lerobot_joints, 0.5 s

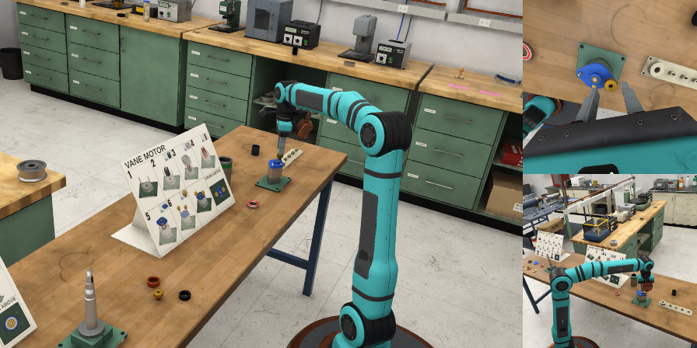R joints 53 6 95 0 79 113, 453 -527 139, 0 0 -100, 24 -97 0, 40. Camera 267 1308 924, 12 -89 -44, -98 -18 11
{"j1.pos": 53.3, "j2.pos": 5.9, "j3.pos": 95.2, "j4.pos": -0.2, "j5.pos": 78.5, "j6.pos": 112.6, "grip.pos": 36}

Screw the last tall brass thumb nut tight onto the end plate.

{"j1.pos": 46.5, "j2.pos": 0.5, "j3.pos": 100.0, "j4.pos": -0.2, "j5.pos": 79.3, "j6.pos": 103.3, "grip.pos": 36}
